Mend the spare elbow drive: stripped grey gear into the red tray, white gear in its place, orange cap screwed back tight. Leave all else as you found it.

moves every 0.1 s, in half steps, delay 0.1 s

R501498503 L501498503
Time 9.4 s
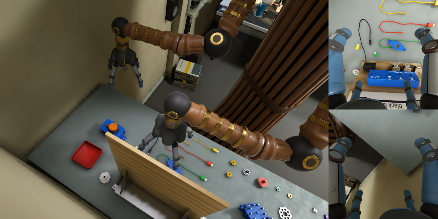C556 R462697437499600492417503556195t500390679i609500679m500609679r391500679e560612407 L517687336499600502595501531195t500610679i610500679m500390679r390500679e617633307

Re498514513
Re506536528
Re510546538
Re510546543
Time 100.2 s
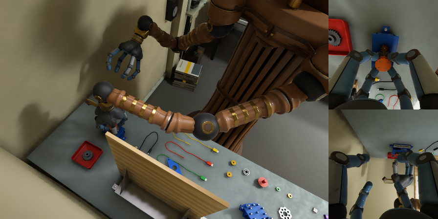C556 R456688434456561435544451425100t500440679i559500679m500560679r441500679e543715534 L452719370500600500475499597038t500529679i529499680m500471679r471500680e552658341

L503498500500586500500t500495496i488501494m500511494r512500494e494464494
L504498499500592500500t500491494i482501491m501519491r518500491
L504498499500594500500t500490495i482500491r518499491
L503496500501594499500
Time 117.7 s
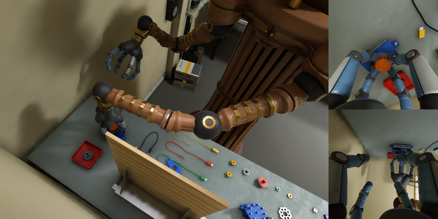C556 R456689434456561435544451425100t500440679i559500679m500560679r441500679e543715534 L452720370500600500584500445036t500527678i528500678m499472678r473500679e552651338

L504496501500594500500
L504496501500594500500
L504496501500594500500e494486506
L504496501500594500500
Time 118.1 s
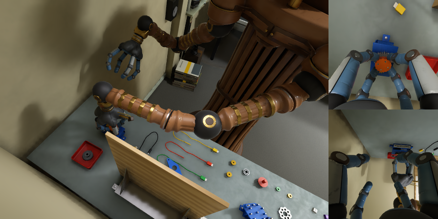C556 R456689434456561435544451425100t500440679i559500679m500560679r441500679e543715534 L452720370500600500526499403036t500528678i528500678m499472678r473501679e551649338

L504496501500594500500
L506496500500594500500
L506496500500594500500
L506496500500594500500e494488506
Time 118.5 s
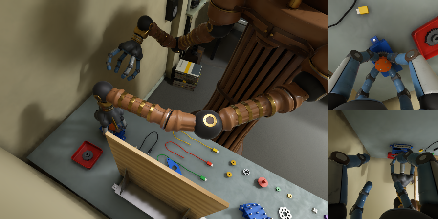C556 R456689434456561435544451425100t500440679i559500679m500560679r441500679e543715534 L452720370500600499464499407036t500528678i528500678m499472678r473501679e551648338

L504496501500594500500
L504496499500594500500
L504496499500594500500
L504498499500594500500
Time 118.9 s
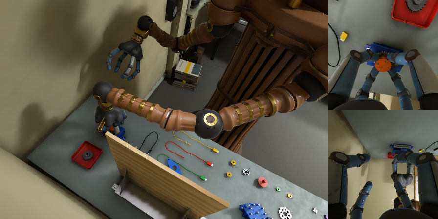C556 R456689434456561435544451425100t500440679i559500679m500560679r441500679e543715534 L452720370500600499407500463036t500528678i528500678m500473678r473501679e551647337

L504496499500592500500e497492506
L503496500500562500500
hold
Lt500491496i485501493m500514493r516499493
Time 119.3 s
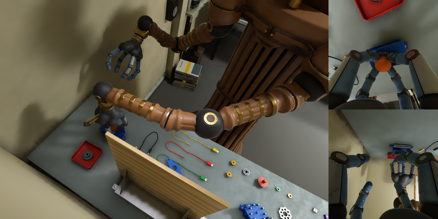C556 R456689434456561435544451425100t500440679i559500679m500560679r441500679e543715534 L452720370500600500400500508036t500528678i528500678m500472678r473501679e551646337

Lt500493497i488501494m500511494r512499494
hold
Li488500494m500511495
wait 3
L504494499500498500500t500496498i493500497m500507497r508500497
L504494499500494500500t500499500i499500500m500501500r501500500
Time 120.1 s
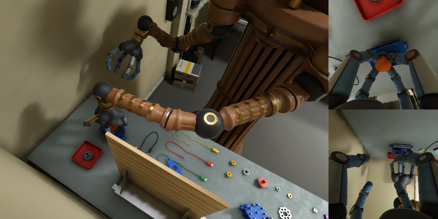C556 R456689434456561435544451425100t500440679i559500679m500560679r441500679e543715534 L452720370500600500400500507037t500528678i528500679m500472678r473500679e551646337

L503496500500490500500t500501500i501500500m500499500r499500500
L503496500500482500500t500501500i501500500m500499500r499500500
L504496499500466500500t500502499i502500499m500498499r498500499
L504498499499448501500t500503499i502500499m500498499r498500499
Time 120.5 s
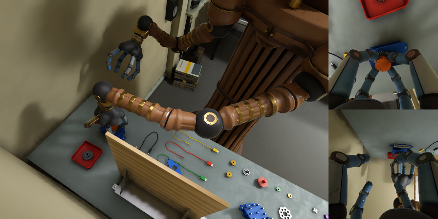C556 R456688434456561435544451425100t500440679i559500679m500560679r441500679e543715534 L452720370500600500400500495040t500530679i530501679m500470679r471500679e551646337

L503498500499430501500t500505500i504500500m500495500r494500499e496498510
L504498501500416500500i504500501r494501500
L503498500500410500500
L503500500500408500500r499500500
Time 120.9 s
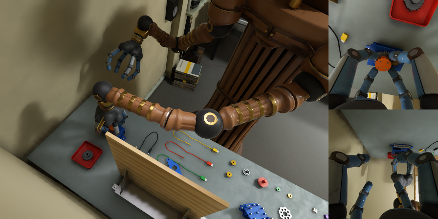C556 R456689434456561435544451425100t500440679i559500679m500560679r441500679e543715534 L452720370500600499418500442049t500534678i534501679m500466679r465500678e551646337

L504498501500408500500i501499500
L506498500499408501500
L503498500499408501500
L503498500500408500500
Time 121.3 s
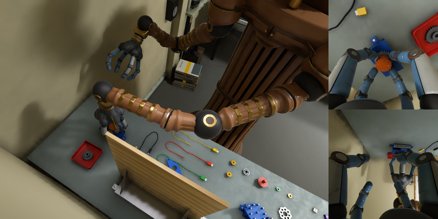C556 R456689434456561435544451425100t500440679i559500679m500560679r441500679e543715534 L452720370500600499485499401050t500535678i535500679m500465679r465500678e551649338

L504498501500408500500
L504498499500408500500e497502511
L503498500500410500500
L503498500500410500500
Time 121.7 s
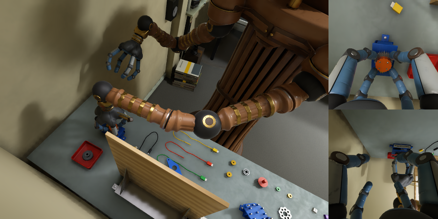C556 R456688434456561435544451425100t500440679i559500679m500560679r441500679e543715534 L452720370501600499546499411050t500535678i535500679m500465679r465500678e551651339

L504498501500408500500e497504511
L503498500499408501500
L504498499499408501500
L506498500500408500500
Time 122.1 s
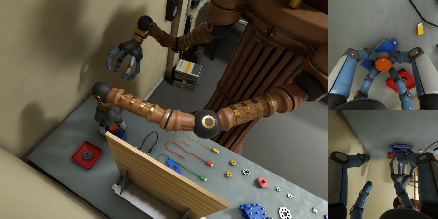C556 R456689434456561435544451425100t500440679i559500679m500560679r441500679e543715534 L452720370501600500592499462050t500535678i535500679m500465679r465500678e551652340

L504498499501408501500e497502506
L503498500501410501500
L501496499500410500500
L503498500500408500500
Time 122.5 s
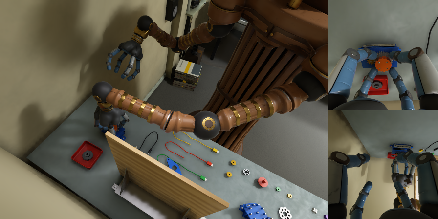C556 R456688434456561435544451425100t500440679i559500679m500560679r441500679e543715534 L452720370501600501592499539050t500535678i535500679m500465679r465500678e552654340

L504498501500408500500
L504498499500408500500e499504507
L504498499499408501500
L504496499499408501500
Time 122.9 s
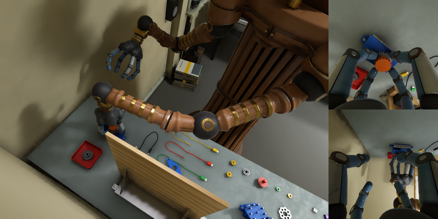C556 R456689434456561435544451425100t500440679i559500679m500560679r441500679e543715534 L452720370500600501551499586050t500535678i535500679m500465679r465500678e552656341

L504498501500408500500
L503498500500410500500e499504513
L503500500500434500500
L503498500499470501500
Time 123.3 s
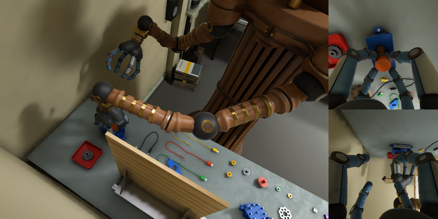C556 R456688434456561435544451425100t500440679i559500679m500560679r441500679e543715534 L452720370500600501486499599050t500535678i535500679m500465679r465500678e552658341

hold
hold
L506498500500506500500t500498500i496500500m500503500r502500500
L503498500500508500500t500496500i495500500m500505500r504500500
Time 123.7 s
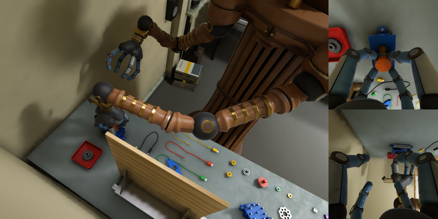C556 R456689434456561435544451425100t500440679i559500679m500560679r441500679e543715534 L452720370500600500480500598049t500534678i534500679m500465679r465500678e552659341

L503498500500512500500i495500500
L503496500501518501500t500496500i494500499m500505500r504500500
L504496499501534501500t500496500i494500499m500505500r504500500
L504498499500550500500t500496500i495500500m500505500r504500500e494484503
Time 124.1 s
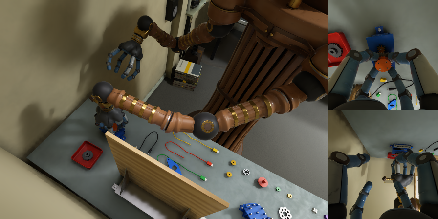C556 R456689434456561435544451425100t500440679i559500679m500560679r441500679e543715534 L452720370500600501492499600040t500530678i529500679m500470679r469500679e552659341

L504498501500570500500t500501500i500501500m500501500r504500500
L504498501500586500500t500499499i497501498m500503498r502500499e494482503
L503498500500590500500t500489495i483501491m501518491r516500492
L503498500501592499500t500480490i470501483m501530483r527500484
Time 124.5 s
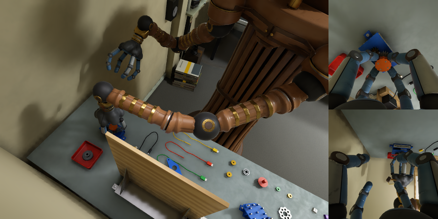C556 R456689434456561435544451425100t500440679i559500679m500560679r441500679e543715534 L452720370500600500554500584037t500528678i528499679m499472679r472501678e552655340

L503498500501592499500t500476486i464501478m501535478r534499479e494484509
L503496500500592500500t500477487
L504496499500592500500i466501479
L503496500500590500500
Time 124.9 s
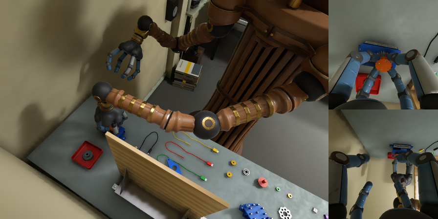C556 R456689434456561435544451425100t500440679i559500679m500560679r441500679e543715534 L452720370501600500596499528034t500527678i527499678m499473678r473501678e552653340

L503496500500590500500e496486507
L503496500500594500500
L503496500500596500500
L503496500500596500500
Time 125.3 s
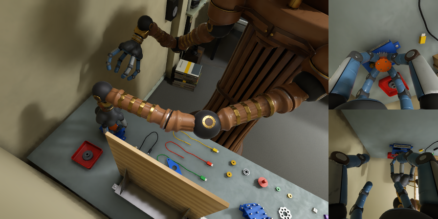C556 R456689434456561435544451425100t500440679i559500679m500560679r441500679e543715534 L452720370501600500591499458034t500527678i527499678m499473678r473501678e551652339

L503496500500596500500e496488507
L503496500500596500500
L503496500500596500500
L503496500500594500500e497490506
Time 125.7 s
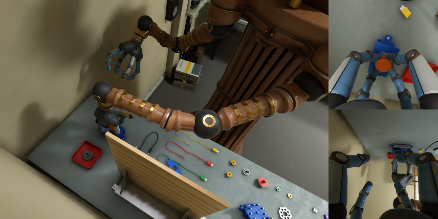C556 R456689434456561435544451425100t500440679i559500679m500560679r441500679e543715534 L452720370501600499538499408034t500527678i527499678m499473678r473501678e551650339

L503496500500594500500
L503496500500592500500
L503496500500572500500
L503496500500548500500t500477487i466502479r532498481
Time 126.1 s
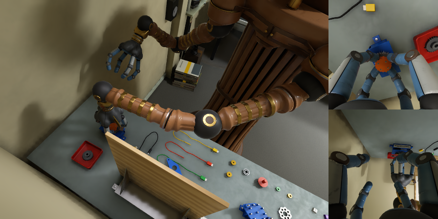C556 R456689434456561435544451425100t500440679i559500679m500560679r441500679e543715534 L452720370501600499479499402034t500527678i527499678m499473678r473501678e551649338

L503496500501538501500
L503496500501536501500e496490504
L503496500500536500500
L503496500500534500500
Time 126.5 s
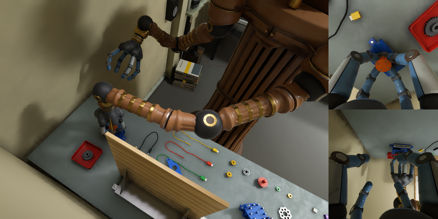C556 R456688434456561435544451425100t500440679i559500679m500560679r441500679e543715534 L452720370500600500451500413034t500527678i526498678m498473678r473502678e551648338

L503496500500526500500
L503496500500518500500i466505479m505534479r533495480
L503496500499514501500
L503496500499512501500
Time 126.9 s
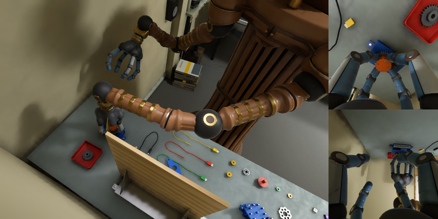C556 R456689434456561435544451425100t500440679i559500679m500560679r441500679e543715534 L452720370500600499436499423034t500527678i526497678m497473678r473502678e551648338

L503496500500512500500
L503498500500500500500
Li467507479m507534479r532493480
hold
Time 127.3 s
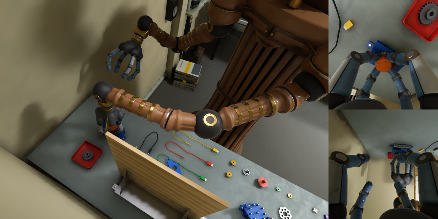C556 R456688434456561435544451425100t500440679i559500679m500560679r441500679e543715534 L452720370500600499435499424034t500527678i526497678m497473678r473502678e551648338

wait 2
Lt499478487i468505480m504533480r532495481
L503496500t500489494i484504492m503517492r516496492
L503494500t500501500i499500500m500501500r501500500
Li501500500m500499500r499500500
L503494500t500501500i501500500m500499500r499500500
L504494499t500501499i501501499m500499499r498500499
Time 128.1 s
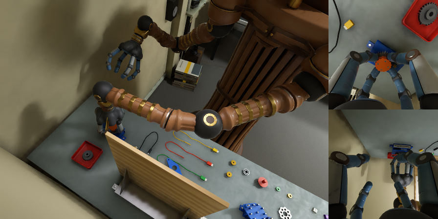C556 R456689434456561435544451425100t500440679i559500679m500560679r441500679e543715534 L452720370500600499435499424039t500529678i529497679m497471679r471502678e551648338

L506488500t500503499i502501499m500498499r497500499
L506472500t500510500i511502499m502490499r491499500
L510454496501500501500t500515501i516502500m503484500r486498501
L530446487504500504500t500518501i519502501m502481501r482498501
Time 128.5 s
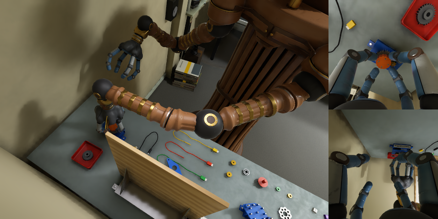C556 R456689434456561435544451425100t500440679i559500679m500560679r441500679e543715534 L452716370500600499434499425051t500536678i535498678m498465678r465502678e551647337

L552448476509500508500t500518501i519501501m501482501r481499501
L566458467516500513500t500518500i518501500m501482500r481499500e562516390
L572468464523500517500t500514500i516501500m501484500r484500500e576526384
L576474463524500518500
